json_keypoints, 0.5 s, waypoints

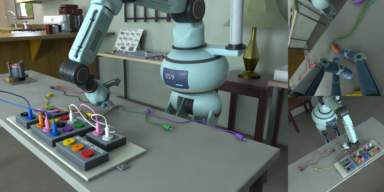R 375 -78 745, -73 -23 -64, 61 20 -77, 23, tips 0 29 102, 13 8 146, -13 7 146. Base. Camera 977 730 1068, -67 -68 -28, -71 70 -1
{"arm": {"points": [462.2, -49.7, 821.9, 361.4, -82.1, 761.4, 387.8, -73.6, 728.3], "thumb": [0.0, 28.7, 102.4], "index": [13.1, 8.0, 146.4], "middle": [-12.9, 7.3, 146.3]}, "base": [0.0, 0.0, 0.000]}

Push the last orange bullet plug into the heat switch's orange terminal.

{"arm": {"points": [442.4, -56.6, 804.9, 341.6, -89.1, 744.5, 367.9, -80.5, 711.3], "thumb": [0.0, 28.5, 101.9], "index": [13.0, 8.1, 146.4], "middle": [-13.0, 7.3, 146.4]}, "base": [-0.2, -0.1, 0.000]}
